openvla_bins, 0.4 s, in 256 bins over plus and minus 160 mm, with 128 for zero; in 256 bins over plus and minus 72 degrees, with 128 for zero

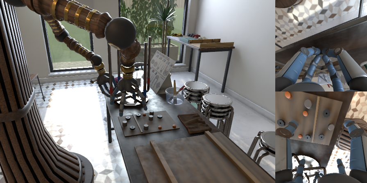R -57 82 1240, -1 91 41, -95 -14 29, 195, tips 0 -109 179, 110 0 179, 0 109 179, -110 0 179. L -193 22 1558, 37 87 32, -54 -7 84, 15, tips 0 18 179, 18 0 179, -1 -17 179, -17 1 179. Base. Camera 685, 1 -92 -40

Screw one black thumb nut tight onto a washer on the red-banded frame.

128 128 128 128 128 128 228 128 140 128 118 128 128 128 119 128 137 128 128 128 128 128 128 128 128 21 128 128 128 128 128 128 129 127 128 128 128 128 128 128 128
